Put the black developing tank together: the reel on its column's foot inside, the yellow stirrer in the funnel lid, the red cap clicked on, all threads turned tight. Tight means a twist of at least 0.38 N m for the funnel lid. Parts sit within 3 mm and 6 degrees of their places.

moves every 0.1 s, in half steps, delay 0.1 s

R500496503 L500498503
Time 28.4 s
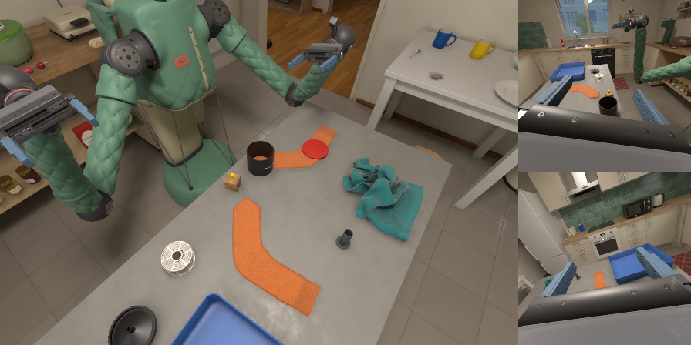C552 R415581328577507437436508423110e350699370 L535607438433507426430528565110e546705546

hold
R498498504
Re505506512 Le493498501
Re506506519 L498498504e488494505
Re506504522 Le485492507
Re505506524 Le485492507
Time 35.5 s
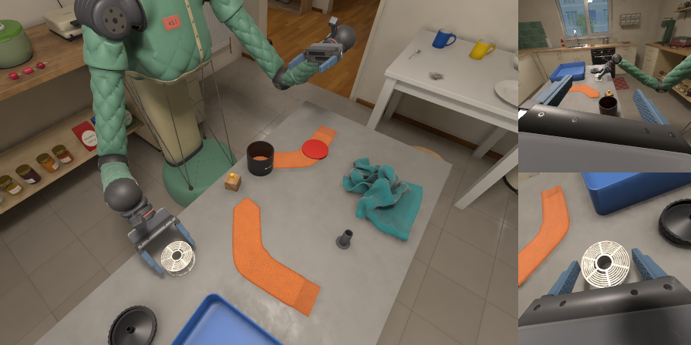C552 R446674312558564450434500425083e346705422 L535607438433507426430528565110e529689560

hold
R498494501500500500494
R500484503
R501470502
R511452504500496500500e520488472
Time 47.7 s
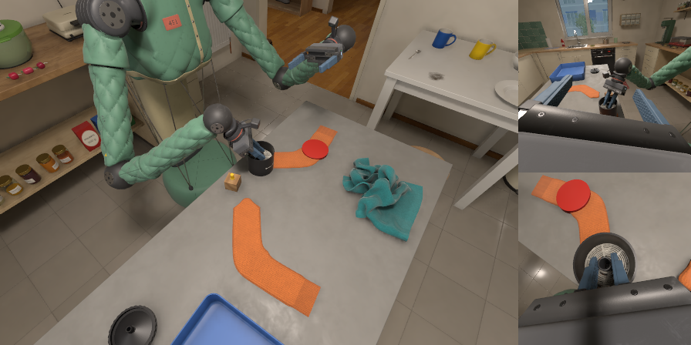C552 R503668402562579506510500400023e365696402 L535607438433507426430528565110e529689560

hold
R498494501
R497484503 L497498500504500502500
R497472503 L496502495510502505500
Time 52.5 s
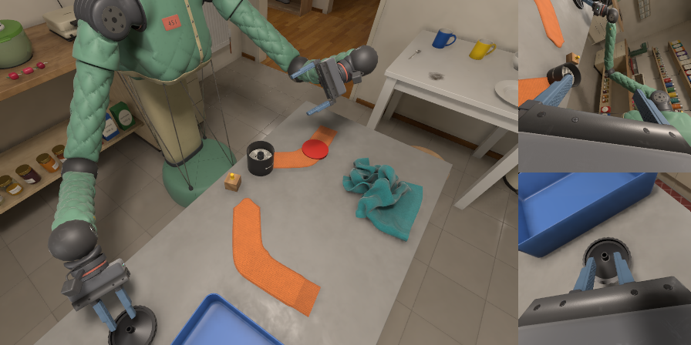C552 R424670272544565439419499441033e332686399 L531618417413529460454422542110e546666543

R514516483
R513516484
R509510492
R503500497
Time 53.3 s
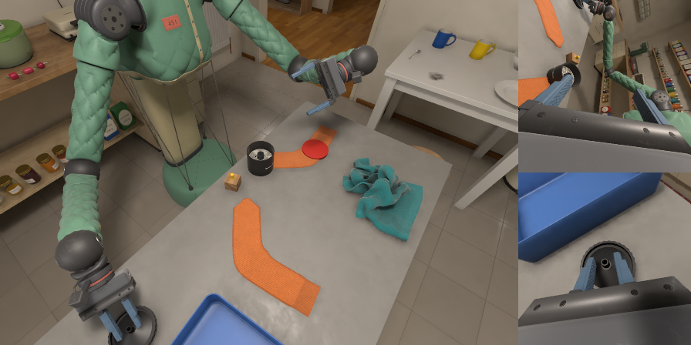C552 R427674268544565439419499441033e335686397 L531618417413529460454422542110e546666543

hold
hold
R500488503 L498498501503500500500
R500478503 L496498498508500503500
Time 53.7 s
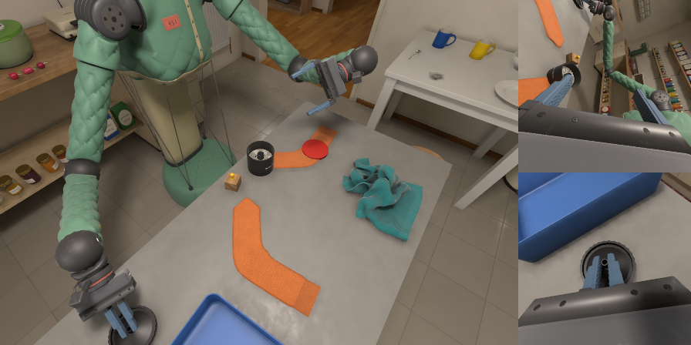C552 R427674268544566439419500441013e335686397 L531618417413529460454422542110e546666543

R502460506499500498500 L492496491515500508500
R506440513499500496500 L488496484525502513500
R514430528499498490500e518500493 L489498478533502517500
R526434549498494483500e523516509 L488498476536502517500
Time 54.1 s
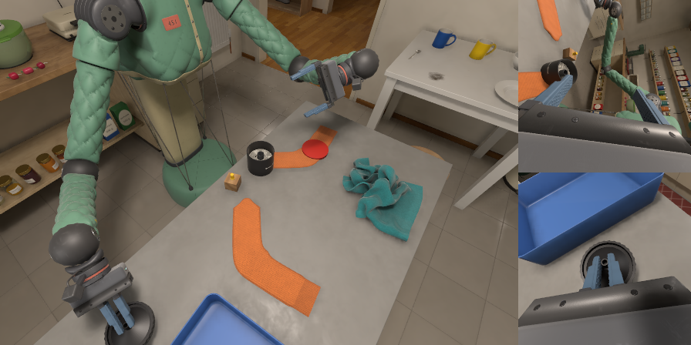C552 R428665270545564438419501441013e335684395 L529618414411529465460414531110e547664540

R542444570496492474500 L488496476537502518500
R552450585495492467500 L485494476536502517500
R556458595496490464500 L486496475536502517500
R558458601494490463500 L486496475537502518500
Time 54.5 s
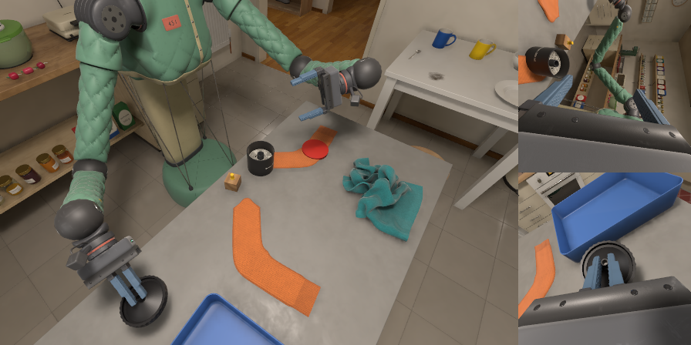C552 R437655284560553440424514437013e338690401 L526618408407525473471404508110e547660534

R557458599494490463500e545556567 L488498476537502518500e489486454
R558458601494488463500e550554570 L486496475537502518500
R558458598494488463500e550548570 L486496472536502517500
R558456601493490461500 L486498472537502518500
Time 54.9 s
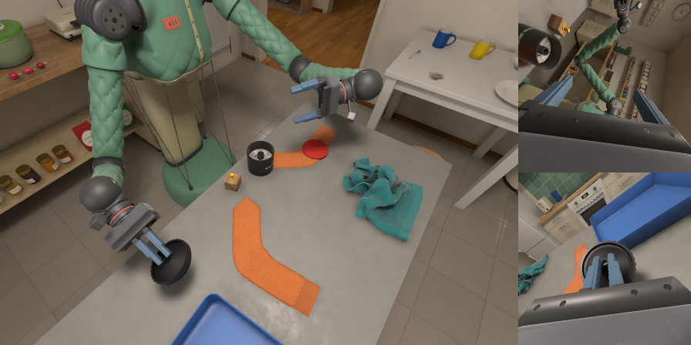C552 R449647304575533443434530431013e346701415 L524618402404519481484403482110e546657526

R555456600493490461500 L485502473537502518500
R554458599494490463500 L488502476536502517500
R554458599494488463500 L488502474536502517500
R554456602494488463500 L486502472537502518500
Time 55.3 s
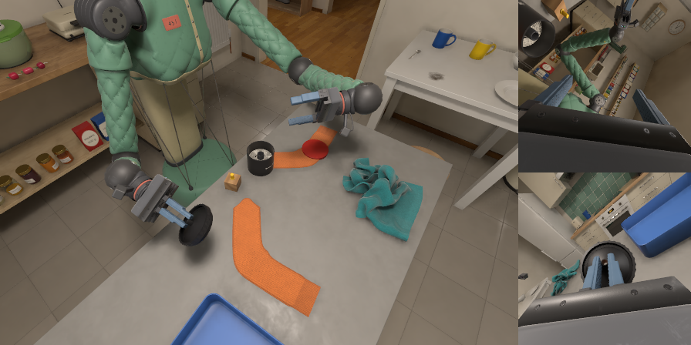C552 R460639324585510448449543426013e355710431 L522618396402511486495409458110e545655520

R552456600494490463500 L486504472537502518500
R552456600496490461500 L488504474537502518500
R554456602494488460500 L486504472537502518500
R551456602494488463500 L488504474536502517500
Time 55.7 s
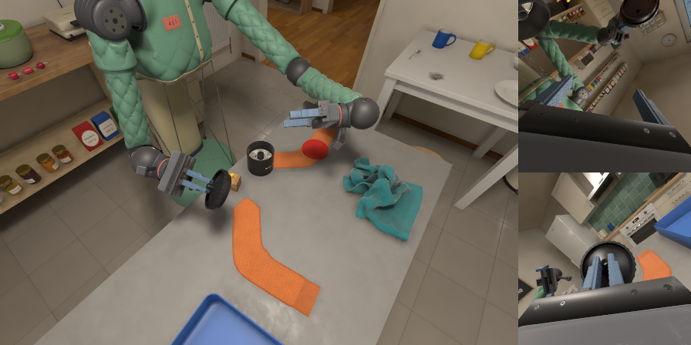C552 R471631344587485454467552421013e365716448 L519620390401501490506424435110e542653514

R549456603494490463500 L482502473536502517500
R548458601494490463500e511508543 L478500474533502517500
R548458598494490463500 L470498478527502513500
R546460595493490464500 L462498483519500510500
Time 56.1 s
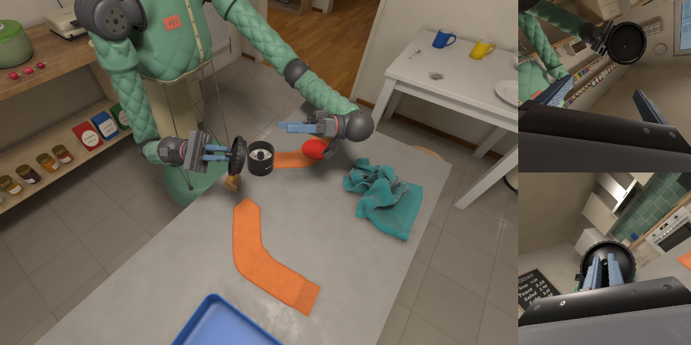C552 R481622364583461461487554417013e370719462 L515621384401492491512443419110e539653510

R537466579494492471500 L458496488512500505500
R526476557496494480500 L465494493
R515484532498496489500 L477494498501500502500
R507492515
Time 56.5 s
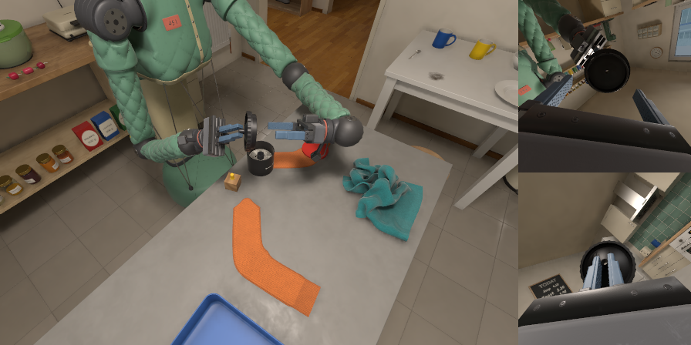C552 R488617378576445466501553415013e365719461 L508620381401489490514450414110e537654508

R502496506499498498500
L501496504500500500500
hold
R498494504
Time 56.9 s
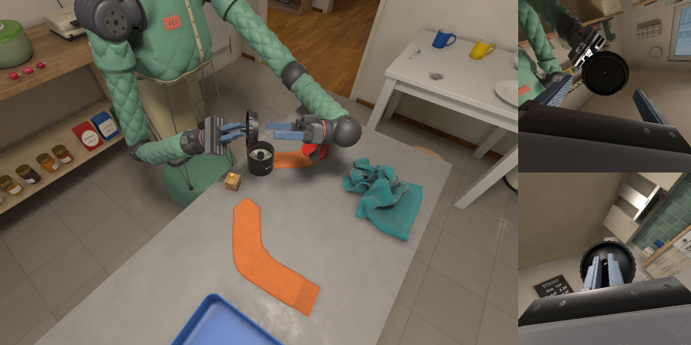C552 R489617378576444467502553415013e361718456 L508621381401489490514450414110e537655508

hold
hold
L494496502
L484494500
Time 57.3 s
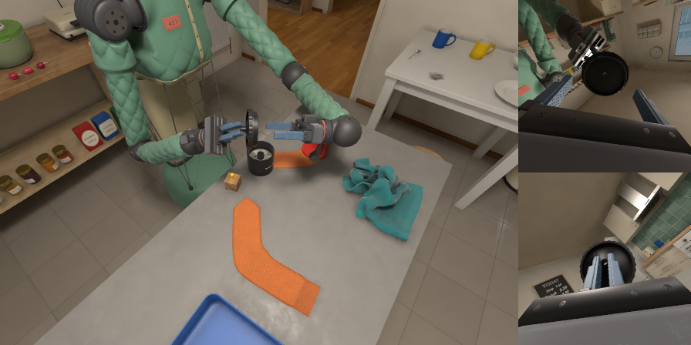C552 R489617378576444467502553415013e361718457 L507620381401489490514450414110e537655508

L472494501
L463492500500500497500
L459492498e484506485
L459490498
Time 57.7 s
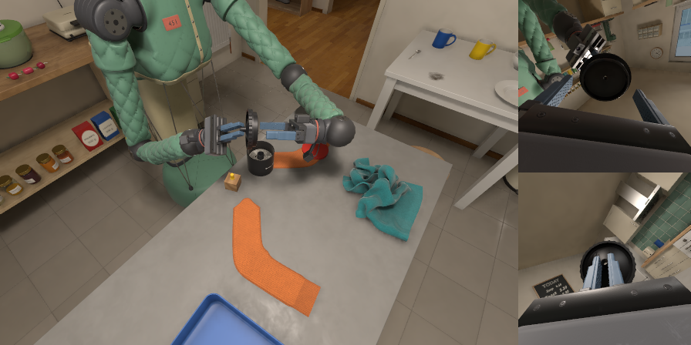C552 R489617378576444467502553415013e361718457 L502620381401490490514451414110e536656508

L467494499
L480494501
hold
hold
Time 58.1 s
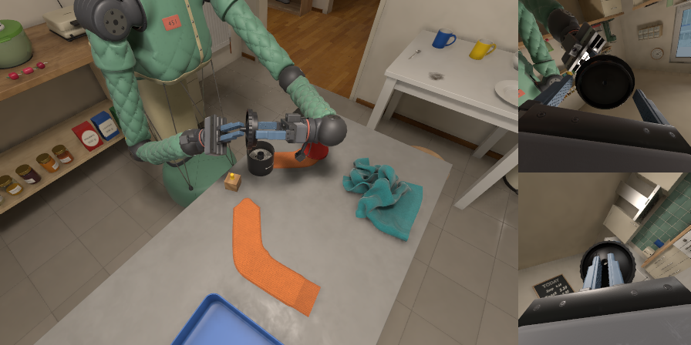C552 R489617378576444467502553415013e361718457 L496619380401490490514450414110e534657507

L500496503
L500496503500502500460
L497496503500502500460
L497496503499500498460
L498496504499500498460
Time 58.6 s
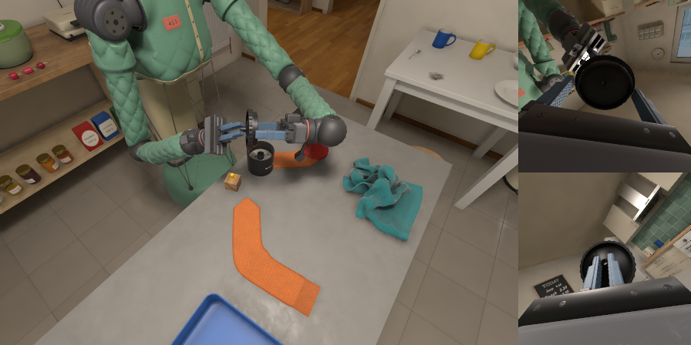C552 R489617378576444467502553415013e361718457 L496619380401490491513451414094e533657506

L500496503500500500490
L500498503500500500490
R500496503500500500523 L501496504500500500490
L498496504
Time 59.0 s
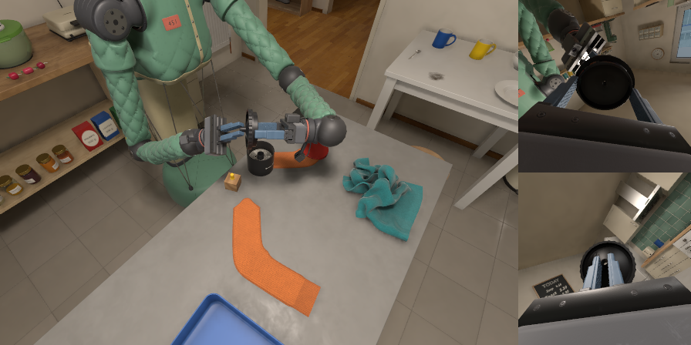C552 R489617378576444467502553415013e361718457 L496619380401490491513450414093e534657506

hold
hold
hold
hold
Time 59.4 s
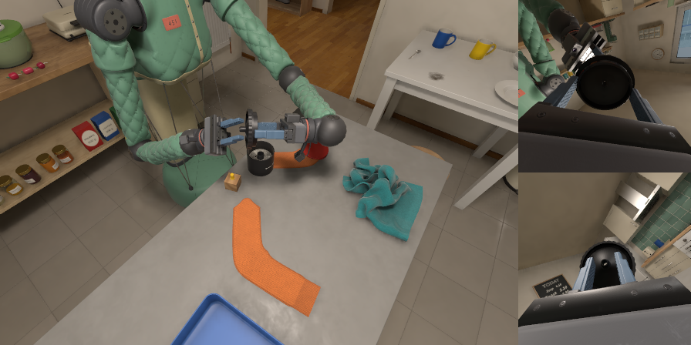C552 R488617378576444467502553415036e361718457 L496619380401490491513451414093e534657506

R495500507
R485508510
R472520516500500503500e436490481 L500500506500500494500
R461532523498500507500e446496520 L498504507501498489500
R465540533495500512500e458502547 L499508511504496480500
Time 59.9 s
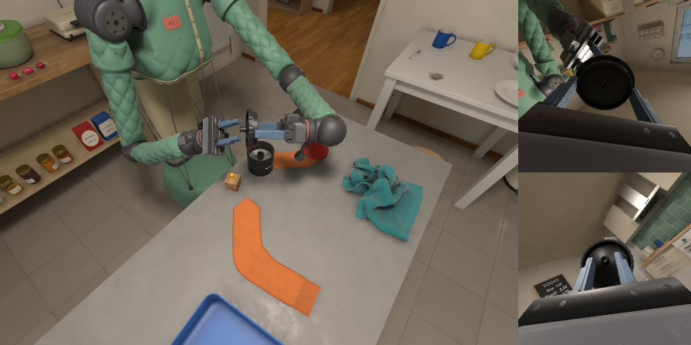C552 R486619380576444467502553415036e353716455 L496619380401491491513451414093e534657506

R482542537490498522500e474502546 L500512516508496472500
R496542535489498530500e495504544 L501516520508496467500
R503544531487500537500 L500520518508496464500
R506550532487500540500 L500522518509494461500
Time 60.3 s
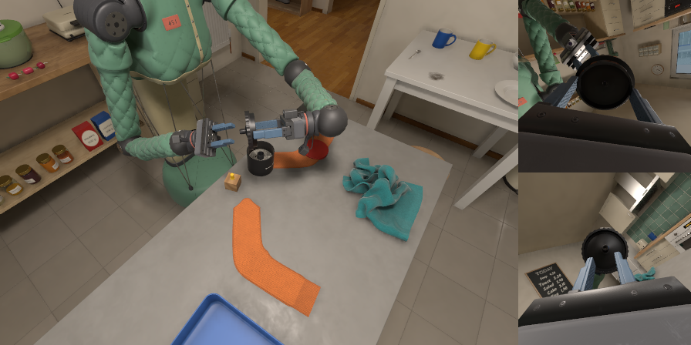C552 R481628386584454471496548412036e346717465 L496622382401509488506453412093e540652510

R508548530486500539500 L500520518510494460500
R506548532487498537500 L501520520510494460500
R505548533489498539500 L500518521509496461500
R505550533487498540540 L501520520509496461500
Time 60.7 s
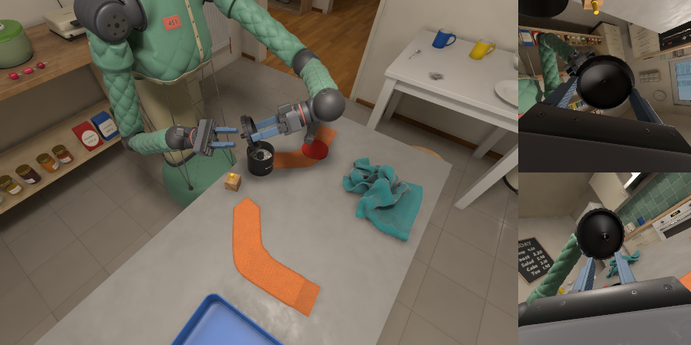C552 R483638392593476474484537408036e347718473 L496627386408537486497458409093e549642515

R505546533486498539540 L503518519510496462500
R505548533486498539540 L504518520510494462500
R505548533487498540540 L503518521509494461500
R503546531487500540533 L506518522509496461500
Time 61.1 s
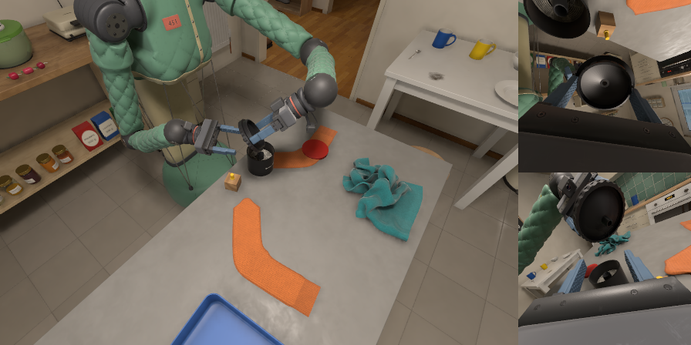C552 R484649398597500476477522405077e346718476 L496632389422561486490466406093e556632517

R505546530487500537500 L506514522510496462500
R508546528488498535500 L504516520510496462500e512454492
R513542521489498530500 L506516522510494462500e509458492
R516534513493500525500 L507516520509494461500
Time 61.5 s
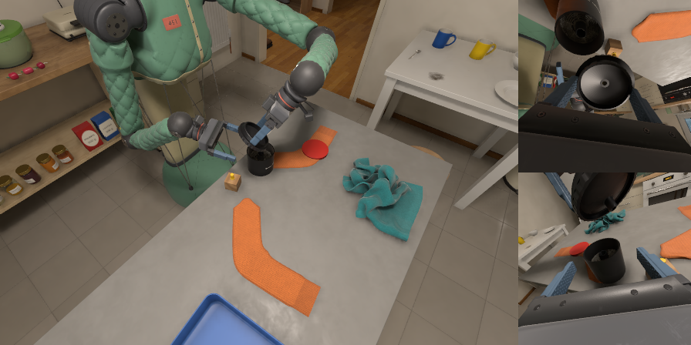C552 R485659404594523475473507404110e347718475 L497636393442580489486476404093e560621518

R513524509495500515500 L507512520509496461500
R509514508498498507500 L507514523509496461500
R504504505500498503500 L506512522510494460500
L506514522510494462500
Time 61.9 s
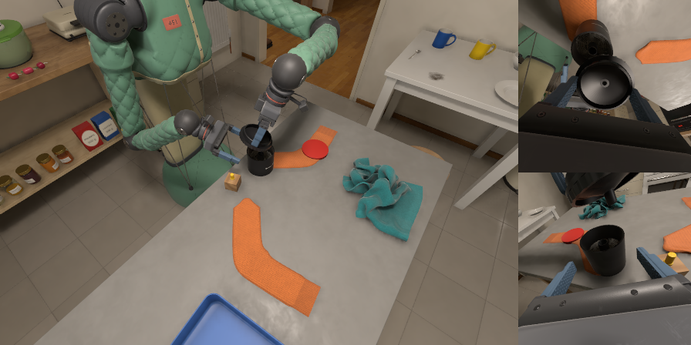C552 R488665405591534475473500404110e349718474 L499640397466594492484486402093e562611516

L507516520510496465500
R500498503 L506520519508496469500
L503524516505498475500
L502528511504498483500
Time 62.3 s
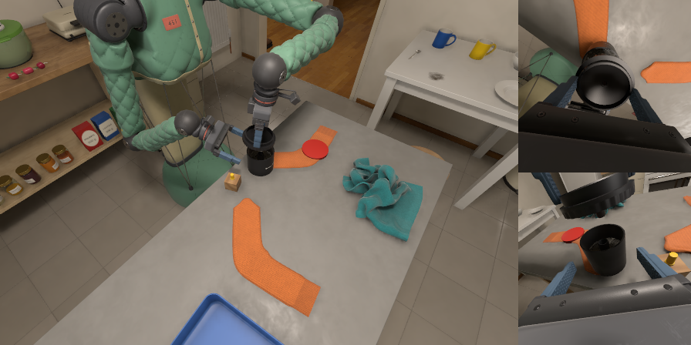C552 R488665405591534475473500404110e349718473 L500644400491600498485497401093e562602513

L502522509504498489500
L502512506
hold
hold
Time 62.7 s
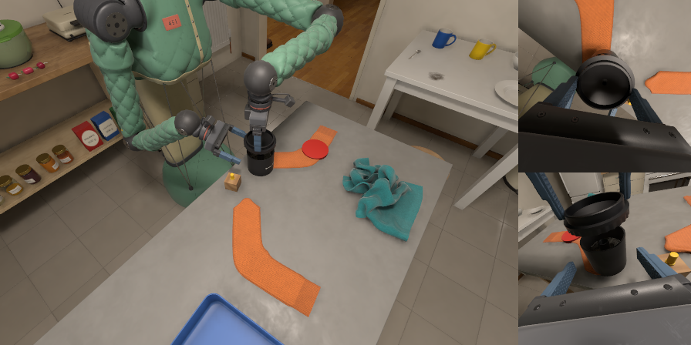C552 R488666405591534475473500404110e349718474 L501649402500600500486500401093e561601512

hold
hold
R504502502 L500502503
R510510499 L500508503
R522516494 L500516503499500498500
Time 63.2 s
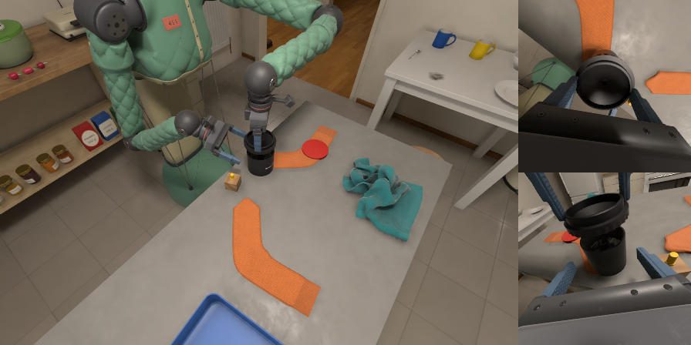C552 R488666405591534475473500404110e349718474 L501649402500600500486500401093e561601512

R532520491 L500520503
R540520492 L500524503
R543518492 L500526503
R543514492 L500524503
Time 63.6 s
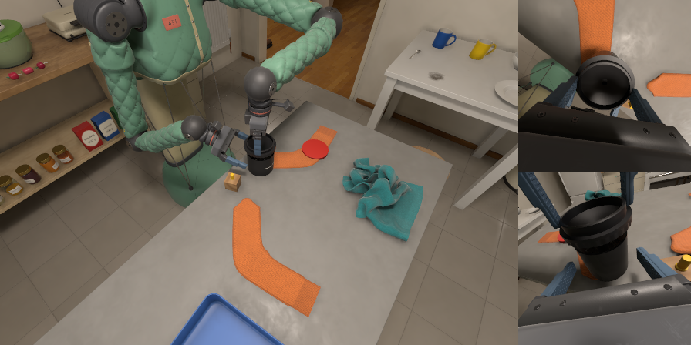C552 R494670404591534475473500404110e353719473 L501654402500600500486500401093e561603512

R540510492 L498522504
R529508494 L498514504
R519504497 L500508503
L498500501
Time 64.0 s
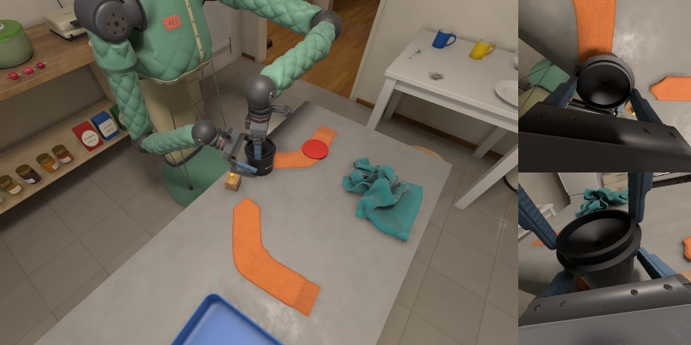C552 R502673401591534475473500404110e360719472 L501659402500600500486500401093e561606512

hold
hold
R500498503500500500460 L500500503
R500498503500500500460
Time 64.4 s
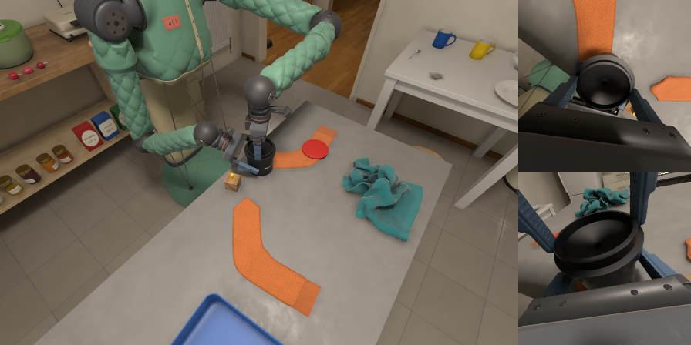C552 R503674401591534475473500404110e361719471 L501659402501600500486500401093e561606512

R500496503500500500460
R500496503500500500460
R500496503500500500490
R500496503500500500490
R500496503500500500490 L498500501500502500500
L498500501500514500500
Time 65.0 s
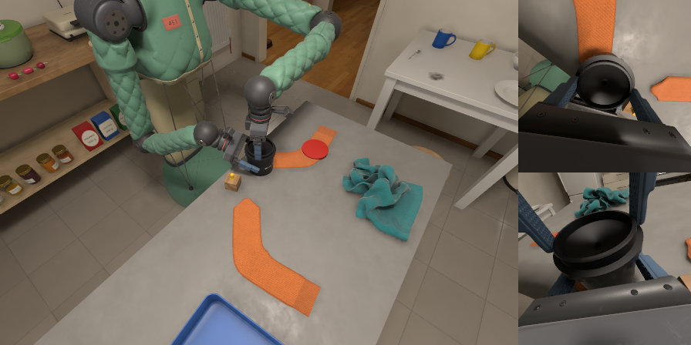C552 R503674401591534475473500404095e361719471 L501659402500600501486501401093e561606512

L498500501497532500500
L500500503497562500500
L500500503498588501500
L498500501498604501500
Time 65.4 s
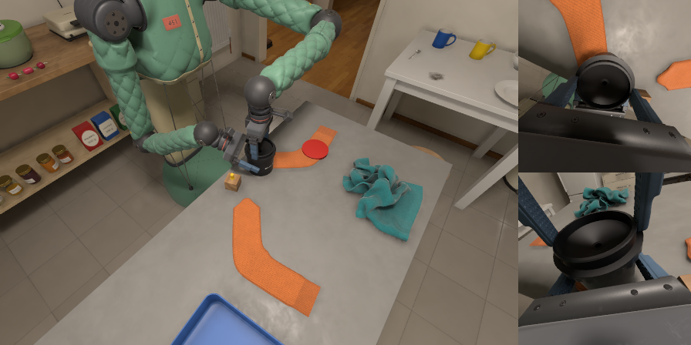C552 R503674401590534475473500404095e361719472 L501659402501600500458501409093e561605512

L498500501498610501500
L498500501498610501500
L500500503498612501500
L498500504498612501500
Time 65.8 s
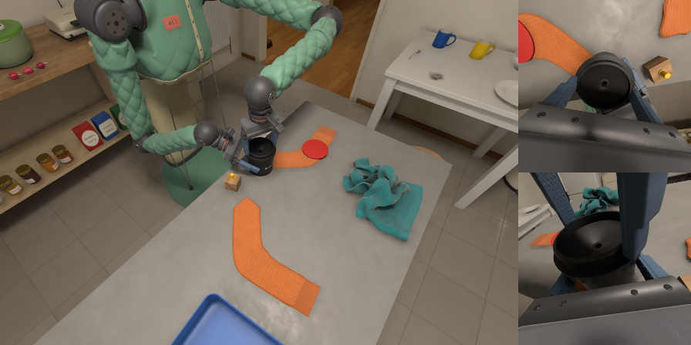C552 R503674401590535475473500404095e361719471 L501659402501600500407501464093e561601512

L498500504498610501500
L500500503500610503500
L500500503501612502500
R500496503499500498500 L500500503501612502500
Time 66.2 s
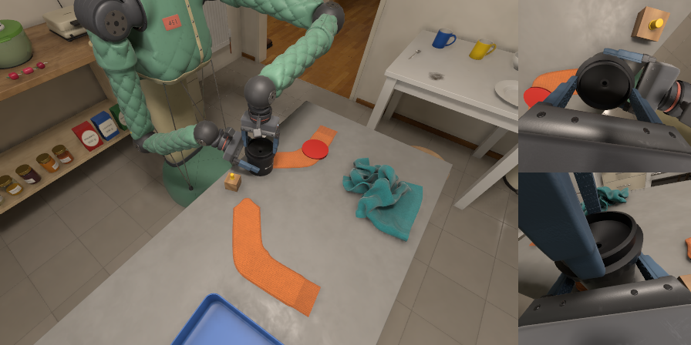C552 R503674401590535475473500404095e361719472 L501660402500600500408500540093e562599512

L498500504501614502500
L498500504501610502500
L498500504501610502500
L500500503501612502500
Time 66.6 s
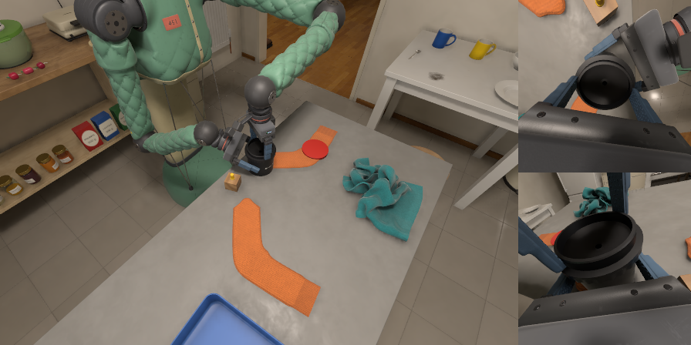C552 R503674401590535475473501404095e361719472 L501660402500600499464501593093e562596512

L500500503501610502500
L500500503503612500500
L500500503502610499500
L500500503502612499500
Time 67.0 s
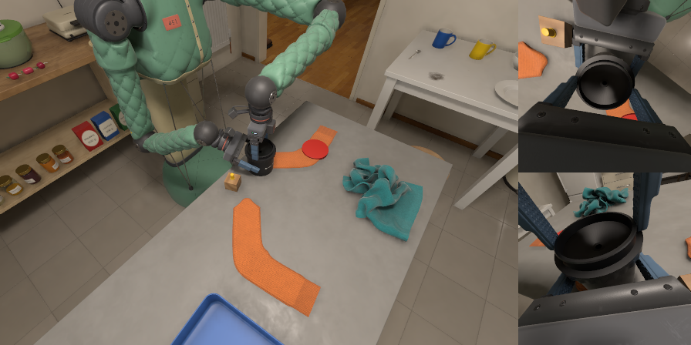C552 R503674401590534475473501404095e361719472 L501660402499600499540501592093e562595512

L500500503502612499500
L500500503502610499500
L500500503502610499500
L500500503502606499500
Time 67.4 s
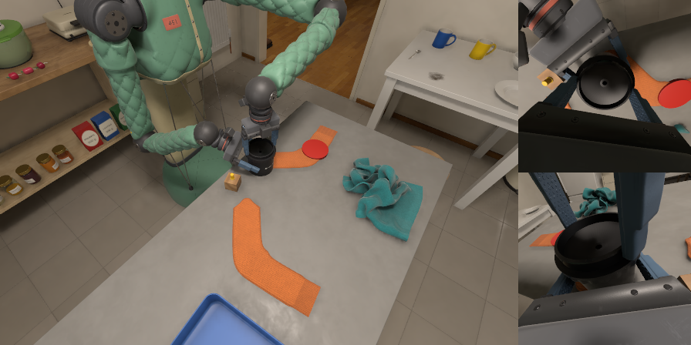C552 R503674401591534475473501404095e361719472 L501660402499600500593501537093e562593511

L500500503500600497500
L498500501499578498500
L498500501499550498500
L498500501499526498500
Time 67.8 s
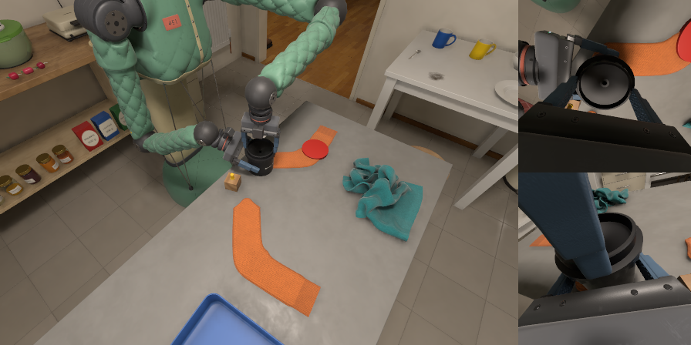C552 R503674401591534475473501404095e361719472 L501660402499600500597501476093e562592511

hold
hold
hold
L500500503499498498512
hold
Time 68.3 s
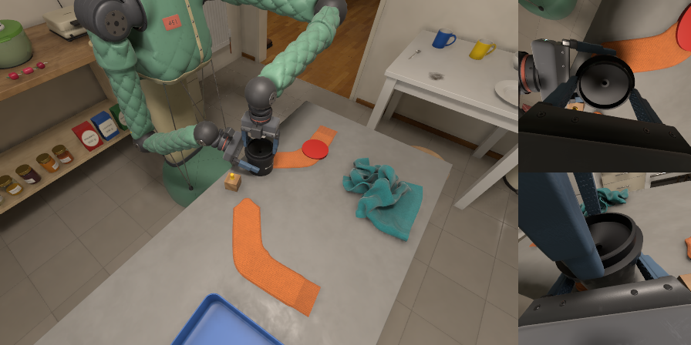C552 R503674401591534474473501404095e361719472 L501660402500600500595501468093e562591511

hold
L498496501500500500500
L500496503500494500500
L500496503500480500500
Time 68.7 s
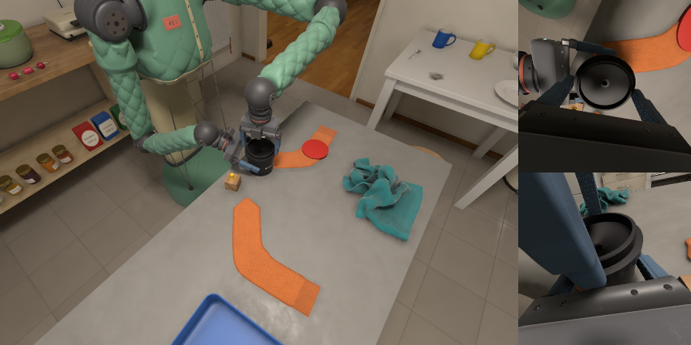C552 R503674401591534475473500404095e361719472 L501660402500600500595500469105e562591511

L500496503500458500500
L500496503500432500500e499504498
L500498503500412500500
L500496503500400500500
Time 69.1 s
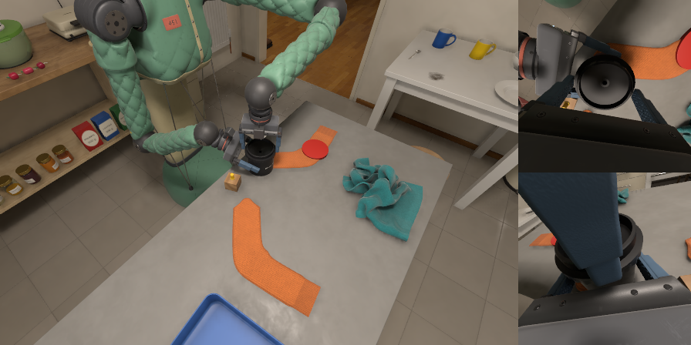C552 R503674401591534475473500404095e361719472 L501660402500600501600500496105e562592511

L500498503500396500500
L500496503500396500500
L498498501500396500500
L498496501500394500500
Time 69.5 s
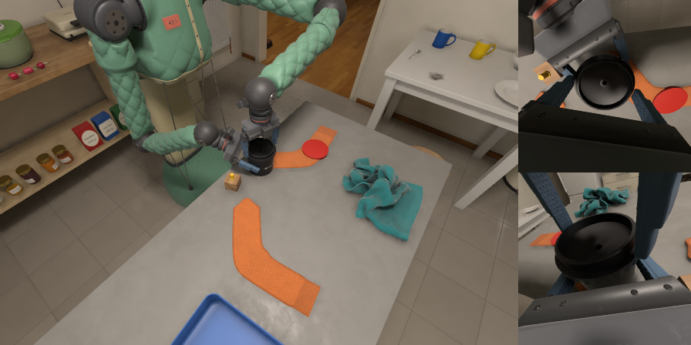C552 R503674401591534475473500404095e361719472 L501660402499600501578500563105e562593511

L498496501500396500500
L500496503499396498500
L500496503499396498500
L498496504500396500500
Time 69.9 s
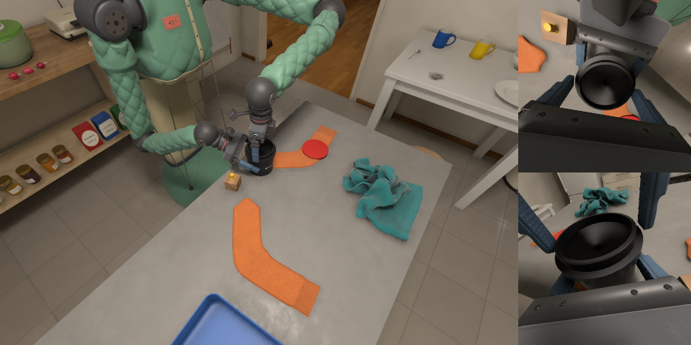C552 R503674401591534475473500404095e361719472 L501660402500600500515500599105e562595511

L498498504500396500500
L500498503500396500500e499508498
L500496503500394500500
L500496503500394500500
